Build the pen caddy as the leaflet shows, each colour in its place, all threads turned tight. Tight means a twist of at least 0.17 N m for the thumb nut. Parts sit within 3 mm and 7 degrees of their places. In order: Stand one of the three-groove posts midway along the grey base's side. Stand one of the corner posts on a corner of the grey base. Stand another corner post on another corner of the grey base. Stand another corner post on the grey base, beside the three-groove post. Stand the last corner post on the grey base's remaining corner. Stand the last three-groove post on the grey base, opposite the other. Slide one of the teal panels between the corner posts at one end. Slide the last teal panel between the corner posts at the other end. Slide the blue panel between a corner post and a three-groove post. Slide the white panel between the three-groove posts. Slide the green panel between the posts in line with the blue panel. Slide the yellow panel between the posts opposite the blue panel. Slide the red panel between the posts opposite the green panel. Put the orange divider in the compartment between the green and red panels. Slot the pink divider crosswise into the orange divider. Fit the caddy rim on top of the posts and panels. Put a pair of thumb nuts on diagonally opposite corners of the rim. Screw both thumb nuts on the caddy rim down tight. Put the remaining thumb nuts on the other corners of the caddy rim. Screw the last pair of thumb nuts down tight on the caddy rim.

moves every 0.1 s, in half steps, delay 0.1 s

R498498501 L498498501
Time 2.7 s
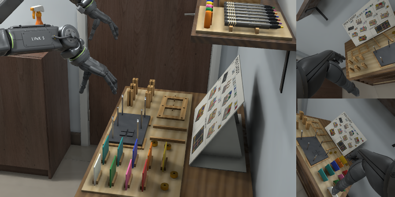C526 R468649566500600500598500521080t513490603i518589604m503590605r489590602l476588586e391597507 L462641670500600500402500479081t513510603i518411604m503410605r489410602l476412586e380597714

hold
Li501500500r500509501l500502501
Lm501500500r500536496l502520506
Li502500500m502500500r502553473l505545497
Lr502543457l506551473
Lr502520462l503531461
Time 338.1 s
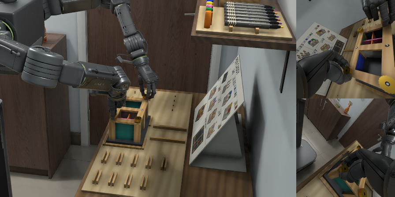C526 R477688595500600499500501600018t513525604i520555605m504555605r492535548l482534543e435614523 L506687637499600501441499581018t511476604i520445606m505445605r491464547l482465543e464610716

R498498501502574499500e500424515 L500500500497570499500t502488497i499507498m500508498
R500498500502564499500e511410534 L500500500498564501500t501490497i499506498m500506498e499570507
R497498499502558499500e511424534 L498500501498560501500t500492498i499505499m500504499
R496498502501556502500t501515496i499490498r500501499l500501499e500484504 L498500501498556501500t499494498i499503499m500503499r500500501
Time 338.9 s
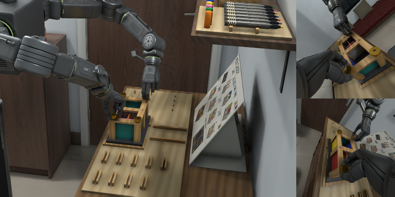C526 R476688596497600499574503567017t508526604i520553605m504557605r492536547l482536542e432606521 L507687637501600500517499598019t514477605i520445606m505446605r491465549l482466544e465623714

R503498497499650494500t504505499i499496499m500496499e546570538 L496500500499582503500t499500500i500499500m500499500
R502496499499630494500t499501500i499497500m499499500e557542558 L496498500499530503500t500501500i500499500m500498500e508506470
R499496498500592496500t496500500i500499500m499501500e551510554 L496498502501474502500t500502500i500498500m500498500
R499498498498530496500t497500500i499500500m499502501 L496496502502420499500t500502500i500497500m500497500
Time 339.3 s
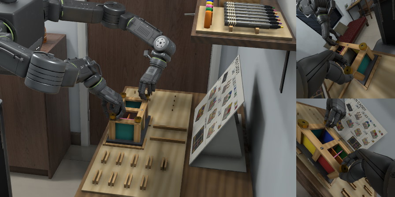C526 R477687596499600501600501497020t511523604i521555606m505556605r492536547l482536542e437619525 L507687637500600499553501585022t514479605i520443606m505444605r491464547l481465543e469628704

R497496499499472498500t498499499i500501499m500503500 L496496502502388499500t499505500i500494500m500494500r500500501l501501502e471464581
R497496499500424500500t499499499i500502499m500504500 L496494500499374498500t499503500i500496500l500501502
R497496497500396500500t501495500i500507500m500506500r500500501l500499501e450462452 L497494497497374499500t499502500m500497500r500501505l500502504e482422548
R497496497500384500500t503495500m501503500r500497503l500498504 L494496496496382500500r500501503l500501503e488420523
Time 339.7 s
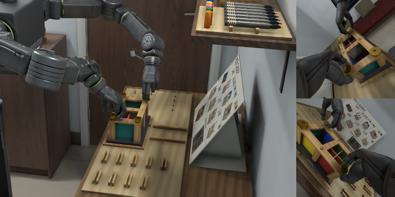C526 R477687596499600500599501511024t508521604i521556605m504560605r492536547l482536542e437617525 L507687638500600502496498600031t513482605i520438606m505439605r491465548l482466545e465623715

R497496497500384500500i499504500m501500500r500499504l500499503 L492496497496394500500i500501500l500500503
R498496501502390499500t503499500r500499503l501499505 L492496497494402501500r501502503l500500502
R499496503504406498500r500500505l500500503e511408530 L497496497495414498500
R501494502504422498500e527402554 L499496498497428497500l501500501
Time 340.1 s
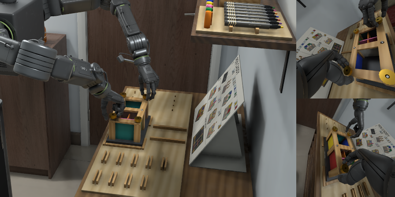C526 R476688595498600498573503568032t512517604i520562605m505562605r492535551l482534547e432608521 L506687637499600501440498580031t513483605i520439606m505438605r492467553l481467548e464611717

R505494498503438497500r500499504l500500501 L502496499497438497500r500499502l501500502
R508494499502446495500l501499502 L500496500497444499500
R504496500503448497500 L500496500499446498500
R498498501502434499500e485614456 L499498498499438498500
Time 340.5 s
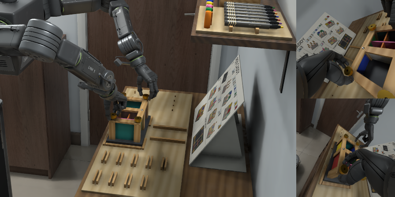C526 R478687596500600499544501590031t512517604i520562605m505561605r492533555l482533549e435597526 L506687637500600500416500554031t513483605i520439606m505438605r492466555l482467550e464614717

R497498497500404500500 L499500498500412500500
R497498497500374500500 L497502499500392500500t500495500i500506500m500505500e529518432
R497498499503356501500 L497504499502396499500e530498421
R495500504505356502500t500504500i500496500m500496500 L498502501501426497500t500495500i500506500m500506500e523472426
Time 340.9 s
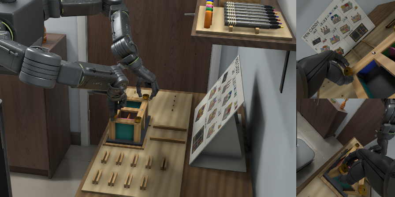C526 R478687595500600497491503600031t512517604i520562605m505561605r492533556l482533550e434614522 L506687637499600500400500509026t513480605i520442606m505441606r492466555l482467550e467617711

R495500504505376502500 L499500503501478497500t500498499i499503499m500501499
R495500504503416501500t500504500i500496500m500495500e543514555 L497498503502534499500t500493499i499504499m500503499r500500499l500500499e495468509
R497498503500476500500t500503500i500496500m500495500 L497498503500584500500t501486496i499506498m500505498r500500497l500500498
R496498502497536499500t500503500i500496500m500501500 L497498503500618500500t501482494i499508497m500507497e474472564
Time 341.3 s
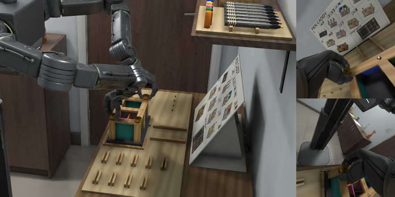C526 R477687595500600500434500575023t513521604i520557605m505557605r492533556l482533550e443621532 L506687637500600500400500500020t513478605i520446605m505444605r492466555l482467550e469613704

R497500499497590499500t501500500i500501500m500499500e459484448 L496500502500636500500l501500498
R497500499500616500500t501506499i500499500m500496499r500501499l500500499 L496498502500634500500t500483495i499509498m499508498r500500498l501500498e481462535
R498498501502614499500t501512497i499495499m500493498r500500497l500500498 L498496501497616499500i499510497r500500498
R498498501504600498500t501516495i499492498m500491497 L501496502495596498500t500485496m500509497r500500498l500500498e498472495
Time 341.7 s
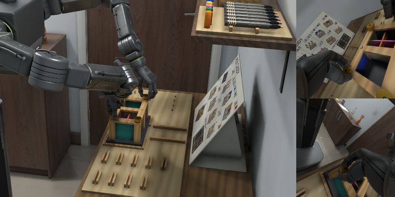C526 R477688595500600498474502596020t513523604i520556605m505557606r492534555l482533549e439618526 L506687637499600502424498566018t513475604i520446605m505444605r492466552l483467547e465607713

R498496501502588499500m500491496l501500498e472454477 L504496500495582498500t501486496r500500498l500500498e499514507
R500498500502580499500t501515495i499491497m499489496r500500498l501500498 L504496500497574497500e497562523
R501498502502576499500r500500498 L503496501497570497500t501487496i498508498m500508497r499500498l500500498e497592528
R500498500502572499500r500500498l500500498e505420522 L501496502497568499500m499506498r499499498
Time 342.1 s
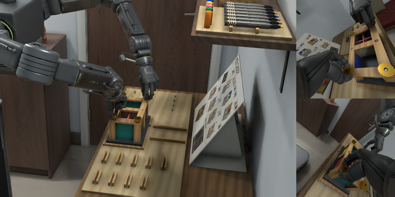C526 R477688595500600499524501597018t513525604i520555605m505556605r492533552l483533547e433611521 L506687637500600501462499593018t513476604i521447605m506445605r492467550l482467545e465607714

R498498501502570499500r500500498l500500498e500454509 L501498502496568500500t500487496i498507498
R495498502501572502500e485524481 L500498500496570502500t499488497l500499499
R496498500500594500500r500500498l500501498 L500498500498590501500t499490497m500506498r500499499
R499498498499624498500 L500498500498610501500t499492498i499506499m500504499
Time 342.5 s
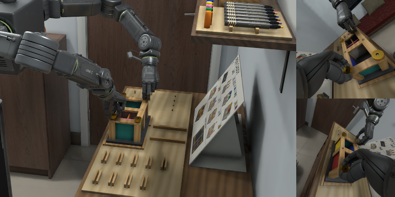C526 R477688596498600499560502580017t512525604i520554604m505556605r492533550l483533545e433604522 L506687637500600500500500600018t514476604i520446605m505445605r491466548l482466544e465620716

R503496497499646494500 L497496499497610499500t499497499i500502499m500501499
R505494496501652493500t503510498i499495499m500490497r500501499e541572538 L497496499496590500500t499500500i500500499m500499500r500501501l500501500
R503494497501634493500t500503499i499497499m500496499r500501500e555542554 L497496499498538501500t499501500i500499500m500499500
R501496497499602494500t498500500i500499500m500501500r500500501e557508558 L499496498500484500500t500502500i500498500m500498500
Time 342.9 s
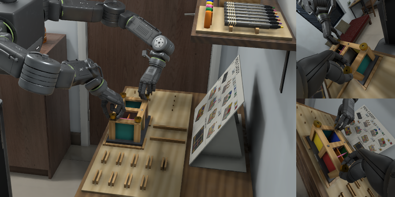C526 R477688596497600500599503516018t514525604i521555605m505556606r492534548l482534544e434618521 L506687637500600499553501585021t514477604i521444605m505443605r492466548l482466543e468626706

R499496498500542496500t497500499i500501500m500503500e530486532 L498496501502430499500t500502500i500498500m500498500e485482553
R499496498498484496500t498500499m500503500 L498494501502392499500t499505500i500495500m500496500r500500501l501500501
R499494498499432498500t498499499i499502499m500504500 L496494500500376500500t499504500r500500503l500500503e475446571
R497494497500398500500t498498500i500503500m500504500 L495496498497374499500t499503500i499497500r500501503
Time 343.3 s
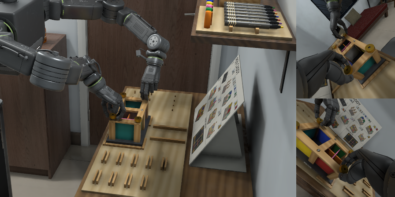C526 R477688596500600500600500495023t512522604i521556605m505559606r492533549l482534544e439618527 L507687637500600502518498598028t514481604i521440605m505440605r492466549l482467544e467624711

R497494497500386500500i500503500 L495496498497384499500t499501500r500500505l500501504
R497496499502388499500t500498500m500501500r500500501l500500501e466450474 L495496498496396500500e496422500
R498496501502394499500t501498501i500502501r500500502l500500503 L492496497496404500500l501500503
R499496503504406498500l500499502 L495496498496414500500r500500502
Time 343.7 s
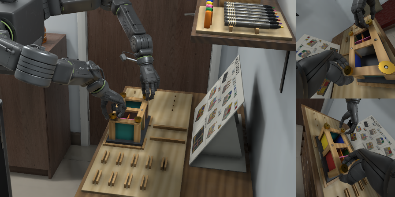C526 R477688595498600499585502552028t511520604i521560605m505562606r492533550l482534544e432612520 L507687637500600502455498589031t513483604i520438605m505439605r492467554l482468548e464611716

R499494503504420498500 L497496499495426498500m501499500
R503494501503434497500t501499500r499500502l500500501e527410556 L502496499497438497500r500500501
R506494499503444497500t501499500i499501500l500500502 L500496500498444496500
R508496499500448496500m501499500 L500496500499448498500
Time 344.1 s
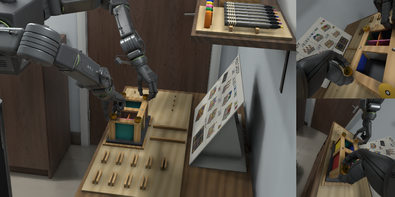C526 R476687596498600499556502583030t512518605i521561606m505562606r492533552l482533546e434599525 L506687637500600500426499567032t513483604i520438605m505438605r492467555l482467550e464611717

R503496501501446497500r500500502e489582466 L499496498499448498500
R496498500500424500500l500500501e488620464 L498500496500428500500e518514463
R495498498501392502500l500500501 L499502498500400500500t500499500i500501500m500501500
R496500495503366501500r500500501l500500501 L499502498499392498500t500495500i500505500m500505500e529504423
